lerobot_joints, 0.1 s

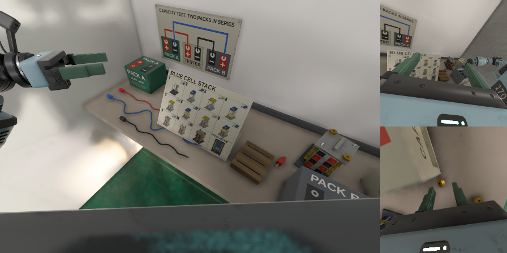R joints 97 105 -125 109 63 -62 -52, 182 -620 56, -8 -23 -97, -93 37 -1, 42. L joints 44 47 -10 113 -66 58 -23, 455 192 455, 32 -94 -7, -92 -33 23, 110. Torso joints 512. Base. Camera 98 -3 634, 66 -2 -75, -4 -100 0
{"right_j1.pos": 97.2, "right_j2.pos": 104.6, "right_j3.pos": -125.3, "right_j4.pos": 108.9, "right_j5.pos": 62.9, "right_j6.pos": -62.5, "right_j7.pos": -52.5, "right_grip.pos": 39, "left_j1.pos": 43.8, "left_j2.pos": 46.6, "left_j3.pos": -9.8, "left_j4.pos": 113.1, "left_j5.pos": -66.3, "left_j6.pos": 57.6, "left_j7.pos": -22.6, "left_grip.pos": 100, "t1.pos": 512.1, "forward.pos": 0.0, "left.pos": 0.0, "turn_left.pos": 0.0}

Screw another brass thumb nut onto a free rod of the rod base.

{"right_j1.pos": 92.8, "right_j2.pos": 102.6, "right_j3.pos": -124.9, "right_j4.pos": 106.9, "right_j5.pos": 63.1, "right_j6.pos": -58.7, "right_j7.pos": -51.4, "right_grip.pos": 39, "left_j1.pos": 43.4, "left_j2.pos": 46.4, "left_j3.pos": -10.0, "left_j4.pos": 112.7, "left_j5.pos": -66.4, "left_j6.pos": 57.6, "left_j7.pos": -22.9, "left_grip.pos": 100, "t1.pos": 513.7, "forward.pos": 0.0, "left.pos": 0.0, "turn_left.pos": 0.0}
